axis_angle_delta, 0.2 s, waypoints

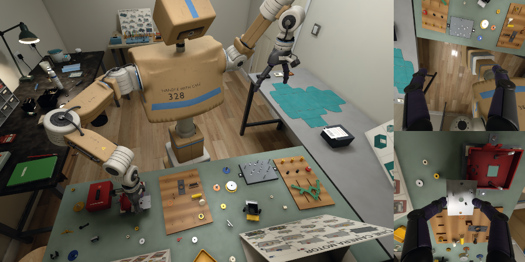R 377 -348 102, -1 0 -100, -98 22 1, 48, tips 0 -31 146, 0 33 147. L 298 280 478, 0 0 -100, 0 -100 0, 126, tips 0 75 146, 0 -74 147. Base. Camera 791 -257 888, -65 27 -71, 40 92 -1

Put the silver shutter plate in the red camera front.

right position: 4.3 1.7 -0.8; rotation: -0.08 -1.00 0.03 0.5; gripper: 3.3; thumb: 0.0 2.1 -0.6; index: 0.0 -3.6 -1.3
left position: 0.0 0.0 0.0; rotation: -0.88 -0.43 -0.19 0.1
base: 0.0 0.0 0.0
